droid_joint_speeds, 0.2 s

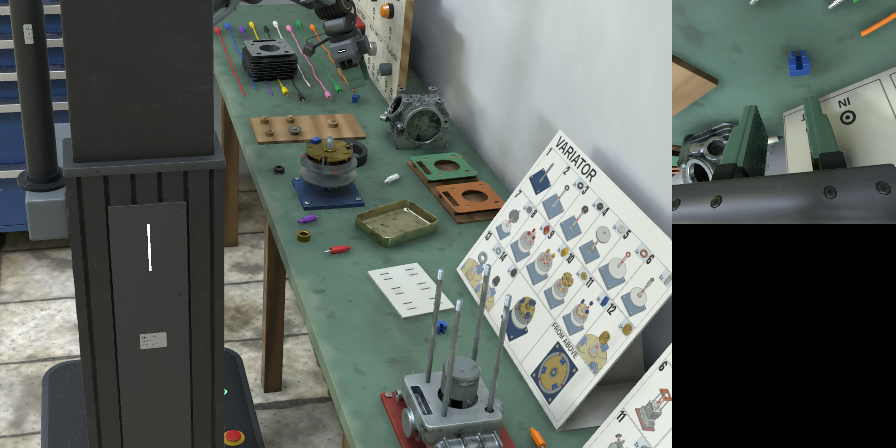R joints 49 66 52 -26 57 81, 424 -530 66, -19 -34 -92, 89 -46 -1, 34. Torso joints 483. Base. Camera -1686 82 946, 83 -23 -50, -23 -97 6

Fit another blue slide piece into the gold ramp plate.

[-0.08, 0.54, -1.00, 0.03, 0.61, 0.24, 0.64, 0.000, 0.000, 0.000, 0.00]
